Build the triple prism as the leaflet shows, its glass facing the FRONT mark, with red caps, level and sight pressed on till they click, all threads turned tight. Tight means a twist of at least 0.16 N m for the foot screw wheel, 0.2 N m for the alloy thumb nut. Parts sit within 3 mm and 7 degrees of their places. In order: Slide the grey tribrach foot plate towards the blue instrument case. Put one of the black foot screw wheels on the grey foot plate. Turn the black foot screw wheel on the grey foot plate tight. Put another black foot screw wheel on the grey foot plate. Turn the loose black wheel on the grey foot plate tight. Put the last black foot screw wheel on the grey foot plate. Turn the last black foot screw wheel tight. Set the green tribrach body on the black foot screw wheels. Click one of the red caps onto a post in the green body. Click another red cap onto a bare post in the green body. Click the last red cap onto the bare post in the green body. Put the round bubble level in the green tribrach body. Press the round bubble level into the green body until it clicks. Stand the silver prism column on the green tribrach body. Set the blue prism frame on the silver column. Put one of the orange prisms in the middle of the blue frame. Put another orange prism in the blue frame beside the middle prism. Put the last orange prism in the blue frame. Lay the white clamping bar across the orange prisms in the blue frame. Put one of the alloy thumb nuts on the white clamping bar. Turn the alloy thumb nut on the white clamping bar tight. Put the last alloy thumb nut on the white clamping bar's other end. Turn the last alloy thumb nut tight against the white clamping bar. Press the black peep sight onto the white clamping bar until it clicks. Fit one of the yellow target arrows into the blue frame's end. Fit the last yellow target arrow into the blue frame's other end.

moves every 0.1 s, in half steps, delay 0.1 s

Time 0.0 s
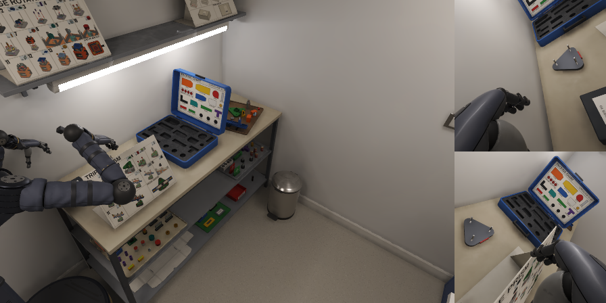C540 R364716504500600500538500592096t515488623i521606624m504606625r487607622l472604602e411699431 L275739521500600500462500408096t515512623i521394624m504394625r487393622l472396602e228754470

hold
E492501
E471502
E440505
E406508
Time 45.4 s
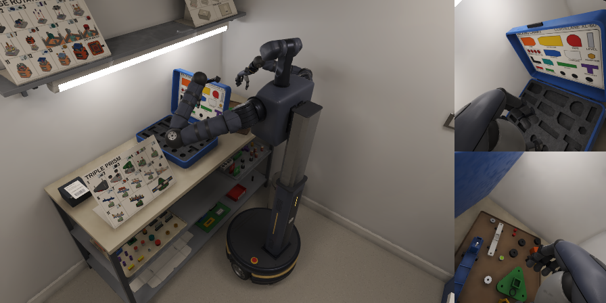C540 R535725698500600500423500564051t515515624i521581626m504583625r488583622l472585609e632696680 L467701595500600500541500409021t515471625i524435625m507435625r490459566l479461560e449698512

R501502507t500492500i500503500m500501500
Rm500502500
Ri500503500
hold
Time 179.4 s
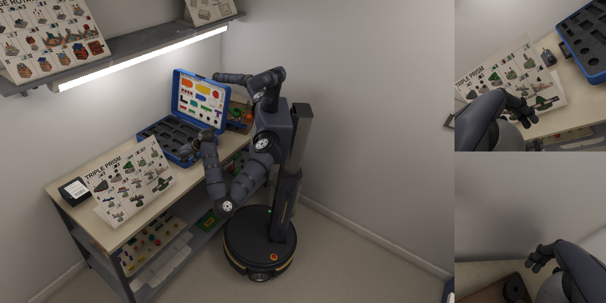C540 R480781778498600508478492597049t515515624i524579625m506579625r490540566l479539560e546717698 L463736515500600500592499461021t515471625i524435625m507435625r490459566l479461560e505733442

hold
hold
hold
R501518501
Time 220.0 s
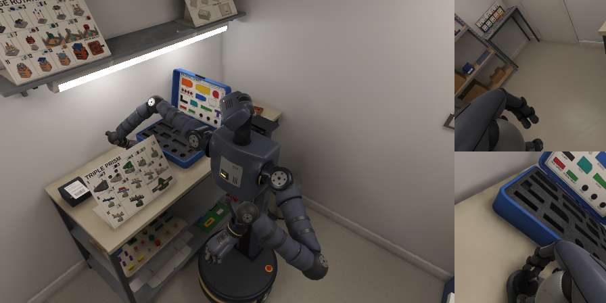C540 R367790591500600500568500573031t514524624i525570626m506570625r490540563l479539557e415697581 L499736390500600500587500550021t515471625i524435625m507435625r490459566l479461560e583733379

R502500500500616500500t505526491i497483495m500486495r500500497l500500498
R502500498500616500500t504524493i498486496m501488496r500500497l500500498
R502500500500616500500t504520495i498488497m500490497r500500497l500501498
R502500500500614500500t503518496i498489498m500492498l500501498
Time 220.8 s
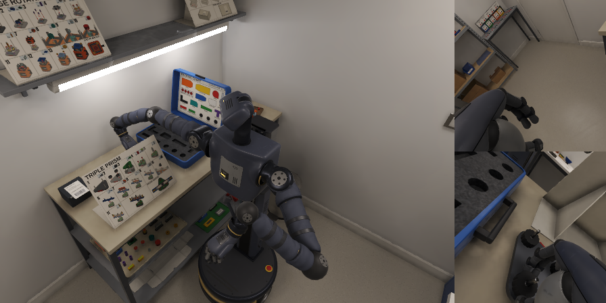C540 R368790591500600500561500421032t515522624i524569626m506569625r491541557l478541552e413707581 L499736390500600500587500550021t515471625i524435625m507435625r490459566l479461560e583733379

R502500502500594500500t503519496i499491498m500494498
R504500502500588500500t503522494i498490497m500492497r499501499
R504500502502576500500t503523494i498489497r500502499
R504500500502564500500e520448506
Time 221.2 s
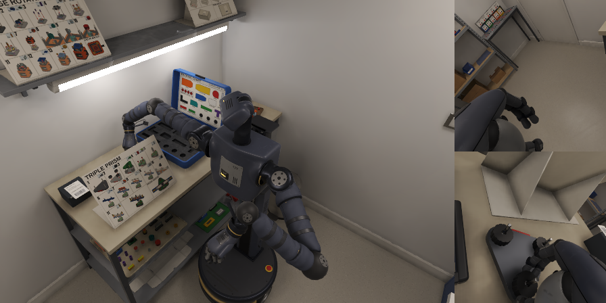C540 R367790591500600499498499400032t514522624i524569626m506569625r490542556l478542551e415694581 L499736390500600500587500550021t515471625i524435625m507435625r490459566l479461560e583733379

R504500500500562500500m500491497
R504498500500568502500t505523494i498488497
R504498500502568500500
R502500500502562500500
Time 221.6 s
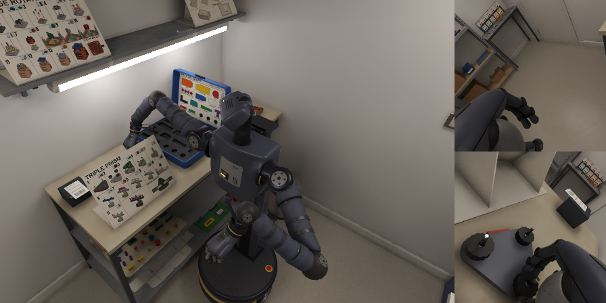C540 R368790591500600499452499412032t511523624i525569626m506570625r490543556l478542551e420684582 L499736390501600500587500550021t515471625i524435625m507435625r490459566l479461560e583733379

R502500500500542500500t510521495
R502498502500520500500
Rt513520495i497490497
hold
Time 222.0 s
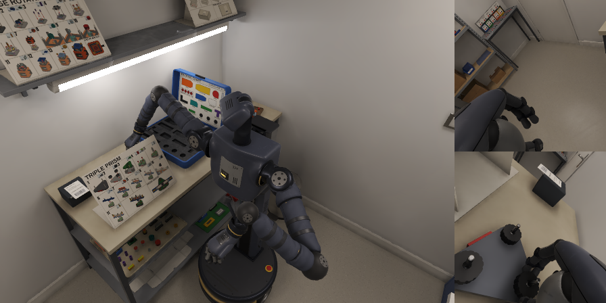C540 R368790591500600499432500427031t510523624i525568626m506570625r490543556l478542551e421681582 L499736390500600500587500550021t515471625i524435625m507435625r490459566l479461560e583733379

Rt513519496m500491497
R500500500500512500500
R500500500500532500500t513520495
R502498500500532500500m499491497
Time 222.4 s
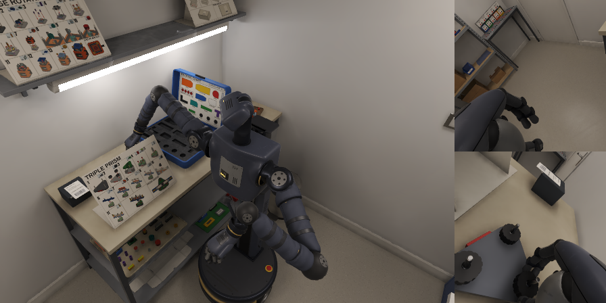C540 R368790591500600499428500431032t512522624i524568625m507570625r490543556l478542551e422680583 L499736390500600500587500550021t515471625i524435625m507435625r490459566l479461560e583733379

R502498500502518500500
Rt513522495m499490497
Rt514522494
Rt513521495
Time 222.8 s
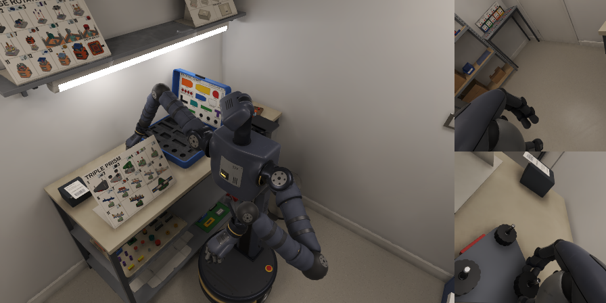C540 R368790591500600500421500439032t511522624i524568625m506570625r490543556l478542551e423678583 L499736390500600500587500549021t515471625i524435625m507435625r490459566l479461560e583733379

Rt507510498i499495499m500495498
Rt500499500i500501500m500501500
Rt500498500i500502500m500502500
R498498500t500498500i500503500m500503500
R498500500t501497500i500504500m500504500
Rt502494500i500508500m500506500r500498502l500499502
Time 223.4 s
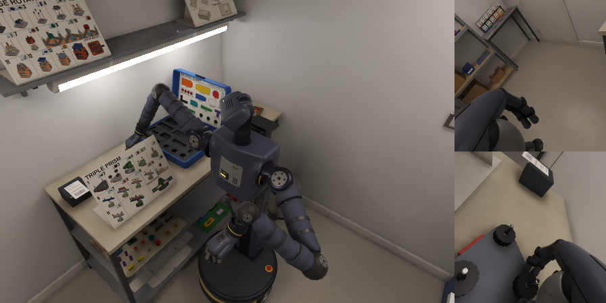C540 R368790591500600500420500440039t511518624i525571625m507573625r490543556l478542551e423678583 L499736390500600500587500550021t515471625i524435625m507435625r490459566l479461560e583733379

Rt503494500i499507500r500499504l501498503
Rt503497500r500497505l501498506
Rt502500500r500499506l500499503
Rr500500504
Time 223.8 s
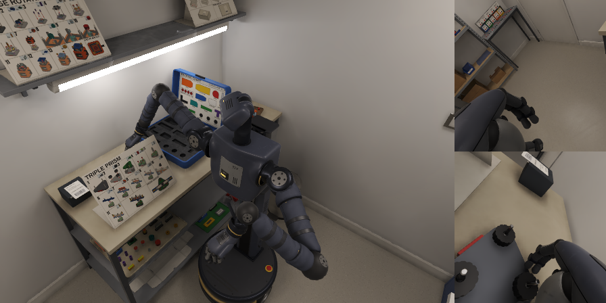C540 R368790591500600500420500440049t514514624i524578625m507578625r490540561l479540556e423678583 L499736390500600500587500550021t515471625i524435625m507435625r490459566l479461560e583733379

Rt501501500r500500504l500500502
Rr500500502
Rr500500502
Rl500500502
R500488500r500500501
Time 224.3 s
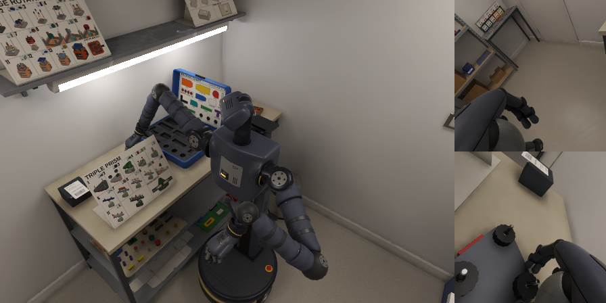C540 R368790591500600500420500440049t515515624i524578625m507578625r490540565l478540558e423678583 L499736390500600500587500550021t515471625i524435625m507435625r490459566l479461560e583733379

R502472500498500500500
R502454498488500505500
R502444494475498514500l501499501
R499444488464496519500
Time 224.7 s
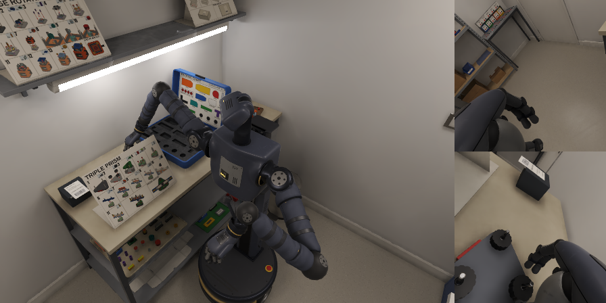C540 R368783590497600494420494440049t515515624i524578625m507578625r490540566l478540559e426674583 L499736389501600500587499550021t515471625i524435625m507435625r490459566l479461560e583733379

R494452481460494519500
R483466466458492517500
R470478447458490517500
R456492428461488515500
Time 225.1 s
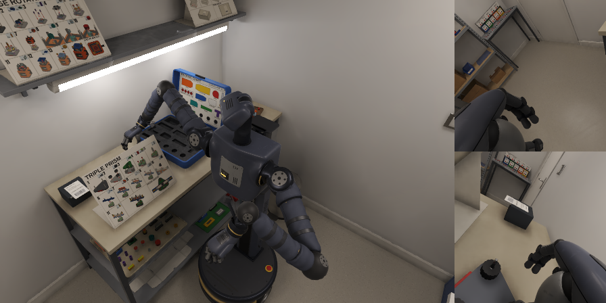C540 R365773583485593465426466442049t515515624i524578625m507578625r490540566l479539560e428679588 L500736390500600500587500549021t515471625i524435625m507435625r490459566l479461560e583733379

R443504411467488511500
R436512406477492510500
R435512414487498509500
R436508424497506508500
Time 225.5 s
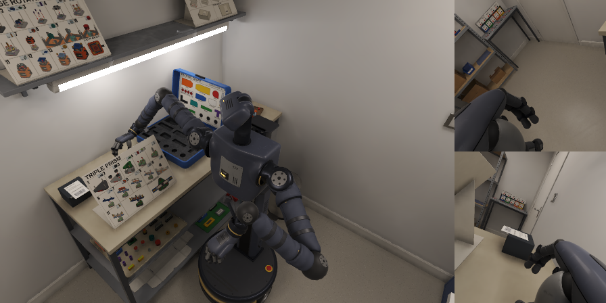C540 R354773567482582447433450445049t515515624i524578625m507578625r490540566l479539560e424688588 L499736390500600500587500550021t515471625i524435625m507435625r490459566l479461560e583733379

R440502431505510506500
R443492439511512507500
R444484447515514507500
R450476452515514507500
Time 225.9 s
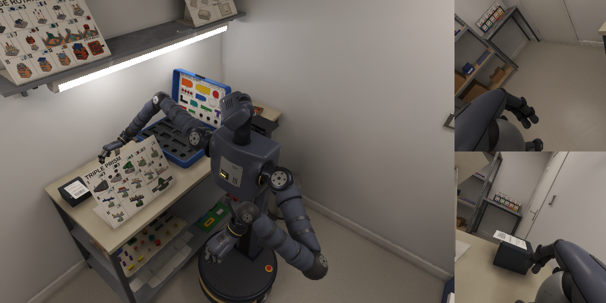C540 R339774550474583451432448448049t515515624i524578625m507578625r490540566l479539560e422692587 L499736390500600500587500550021t515471625i524435625m507435625r490459566l479461560e583733379

R454470452513514509500
R460462452511514509500
R466456451507512507500
R472452453505510506500
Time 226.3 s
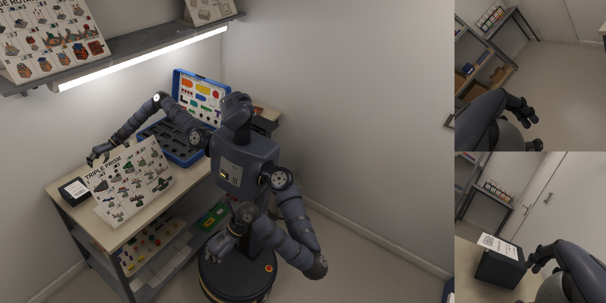C540 R330768542465585461430449450049t515515624i524578625m507578625r490540566l479539560e422691587 L499736390501600500587500550021t515471625i524435625m507435625r490459566l479461560e583733379

R479452458501506506500
R487450463499504506500
R495448465497502508500
R501442468497500508500
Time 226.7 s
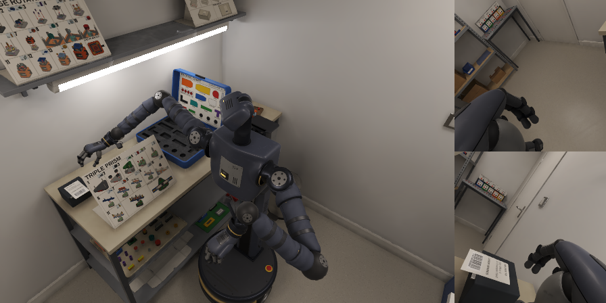C540 R325758532460585465430447452049t515515624i524578625m507578625r490540566l479539560e423690588 L499736390500600500587500550021t515471625i524435625m507435625r490459566l479461560e583733379

R508438473495500510500
R516436477495498512500
R526436482495494512500
R537432489495492514500
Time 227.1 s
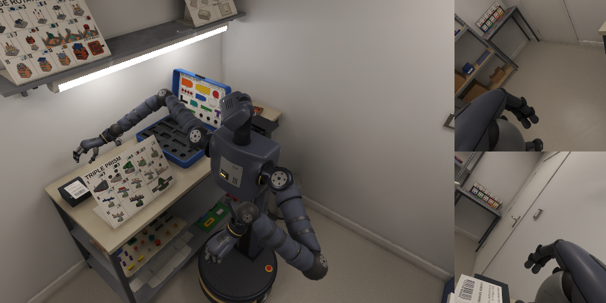C540 R327745526454580462434441454049t515515624i524578625m507578625r490540566l479539560e427690591 L499736390501600500587499550021t515471625i524435625m507435625r490459566l479461560e583733379

R549430494493490517500
R562426499488490521500
R576424502482490525500
R570436502480490522500
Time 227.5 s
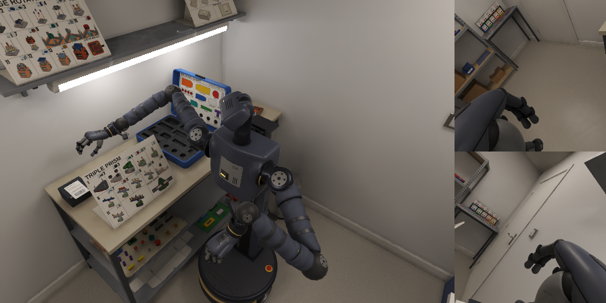C540 R338727524446570453447428454049t515515624i524578625m507578625r490540566l479539560e442688600 L499736390501600500587499550021t515471625i524435625m507435625r490459566l479461560e583733379

R552454502483492517500
R528476498489496509500
R510492497496498504500
hold
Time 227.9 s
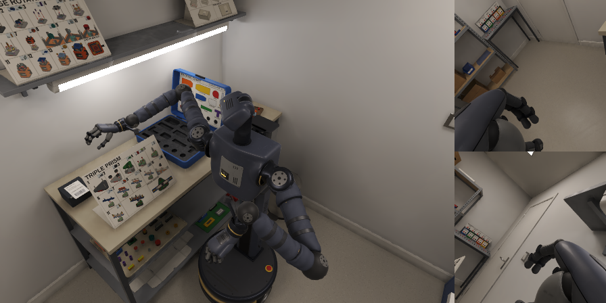C540 R348718524441558444457419460049t515515624i524578625m507578625r490540566l479539560e449689603 L499736390500600500587500550021t515471625i524435625m507435625r490459566l479461560e583733379

hold
hold
R500496500 L500496500
R500486500e500486500 L500486500e500486500
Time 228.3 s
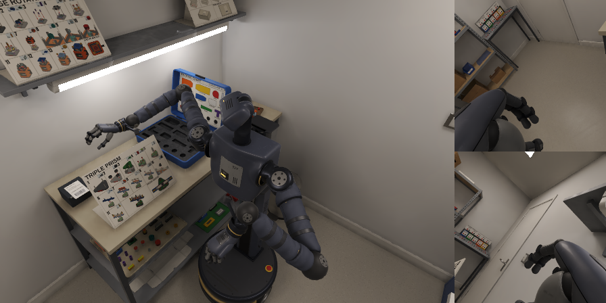C540 R348718524441558444458419460049t515515624i524578625m507578625r490540566l479539560e449689603 L499736390500600500587500550021t515471625i524435625m507435625r490459566l479461560e583733379

R500474500e500470500 L500472500e502470500
R500460502e500460500 L500460500e500460500
R500450502e502456500 L502450500e496456498
R500448500e502454500 L502450500e496456498
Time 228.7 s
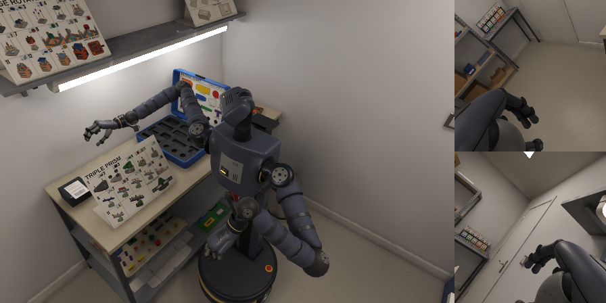C540 R348711524441558444458419460049t515515624i524578625m507578625r490540566l479539560e449684603 L499729390501600500587499550021t515471625i524435625m507435625r490459566l479461560e583728379

R500456498e500456500 L500456500e498458500
R500458500e500458500 L498456500e498456500
R500458500e500458500 L500456500e500456500
R500458500e500458500 L500458500e502458500
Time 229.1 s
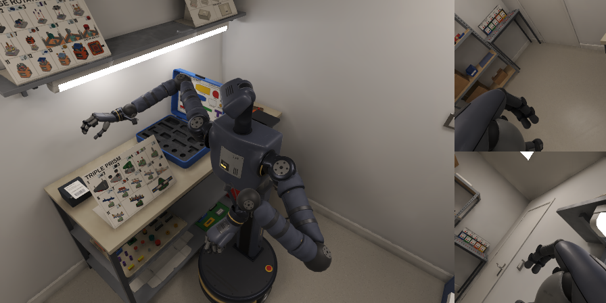C540 R348700524441558444458419460049t515515624i524578625m507578625r490540566l479539560e449672603 L499718390500600500587500550021t515471625i524435625m507435625r490459566l479461560e582716379

R502458500e500458500 L500460500e502458500
R502458500e500458500 L500460500e500458500
R500458500e500460500 L500458500e500460500
R500460500e500460500 L500458500e500460500
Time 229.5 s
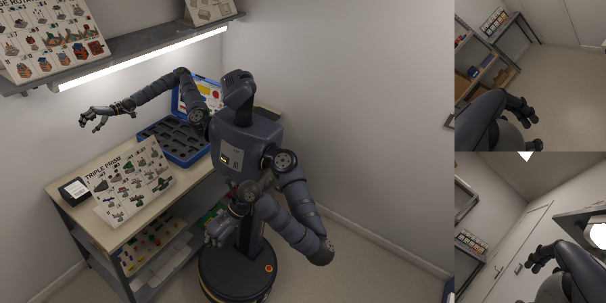C540 R348691524441558444458419460049t515515624i524578625m507578625r490540566l479539560e449663603 L499709390500600500587500550021t515471625i524435625m507435625r490459566l479461560e582707379

R500462500e500460500 L500460500e502460500
R500466500e498462500 L500466500e504462502
R500474500e496468500 L502476500e508468505
L502488500
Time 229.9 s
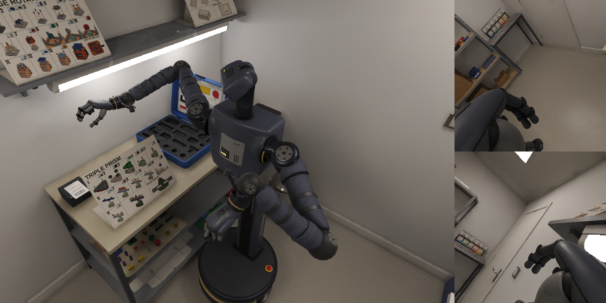C540 R348684524441558444458419460049t515515624i524578625m507578625r490540566l479539560e449655603 L499702390500600500587500549021t515471625i524435625m507435625r490459566l479461560e583699379

hold
hold
hold
R500498500
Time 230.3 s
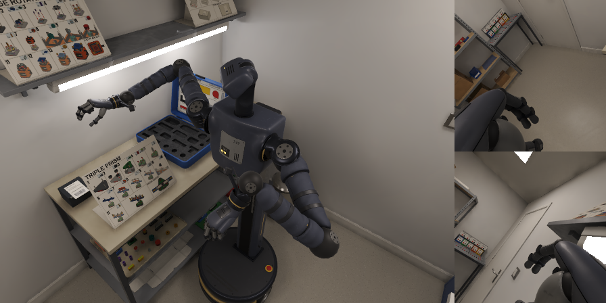C540 R348684524441558444458419460049t515515624i524578625m507578625r490540566l479539560e449654603 L499701390500600500587500550021t515471625i524435625m507435625r490459566l479461560e583698379

hold
B494500501
L500500500 B484500502
B471500504
B459500506
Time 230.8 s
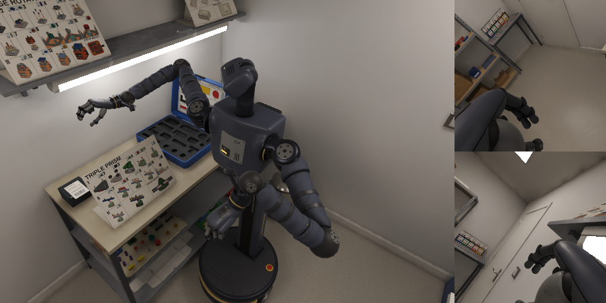C540 R349684526441559444457419460049t515515624i524578625m507578625r490540566l479539560e452654608 L501702392501600501587499550021t515471625i524435625m507435625r490459566l479461560e588698384

B449500508
B442499509
B437499510
B435499508
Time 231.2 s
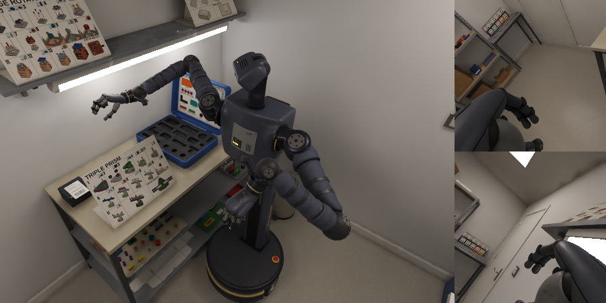C540 R365684540442558442459419459049t515515624i524578625m507578625r490540566l479539560e465654624 L520701410500600500586500552021t515471625i524435625m507435625r490459566l479461560e606698404

B436500507
B440500507
B446499508
B454499507
